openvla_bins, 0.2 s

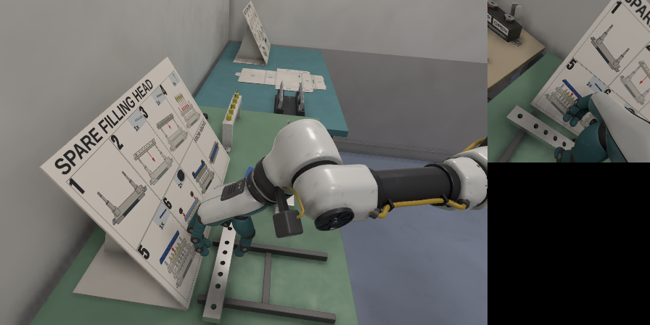R -36 142 488, -5 81 59, -99 -12 7, 41, tips 15 19 124, 23 75 125, 6 75 125, -10 40 66, -21 39 59. Base. Camera 470, 6 -81 -59

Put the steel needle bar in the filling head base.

128 128 128 128 128 128 109 128 128 128 128 128 128 128 128 128 128 128 128 128 128 128 128 128 128
